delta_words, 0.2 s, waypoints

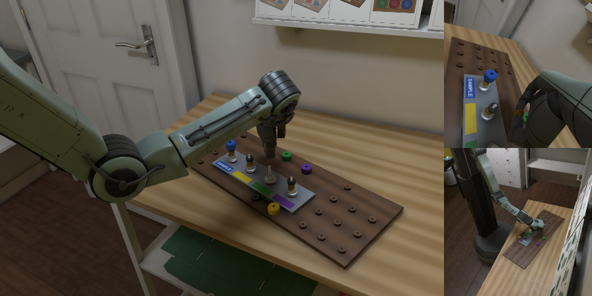R 49 596 829, 1 100 1, -1 -1 100, 3, tips 23 39 128, 25 70 131, 8 53 78, -13 50 70. Base. Camera 1473, -7 57 82, 99 12 0

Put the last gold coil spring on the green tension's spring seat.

R up 20 near 37 cw 10 close 3t500503499i501497499m500500500r500500500 B500500500
